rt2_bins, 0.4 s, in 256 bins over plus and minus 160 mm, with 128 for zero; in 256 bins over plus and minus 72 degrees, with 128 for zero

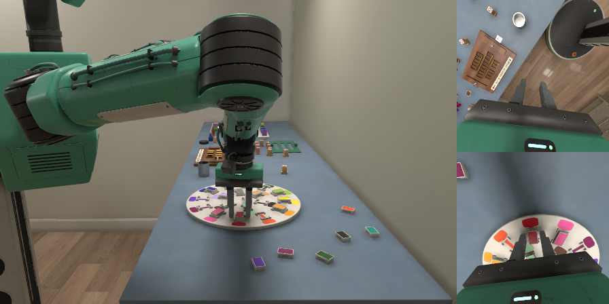R 458 -228 30, 0 0 -100, -89 45 0, 30. L 395 298 221, -1 0 -100, -100 -8 1, 30. Base. Camera 172 -950 387, 33 91 -25, 94 -34 -1

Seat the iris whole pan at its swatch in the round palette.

0 127 123 147 128 128 130 187 128 128 128 128 128 128 187 128 128 128
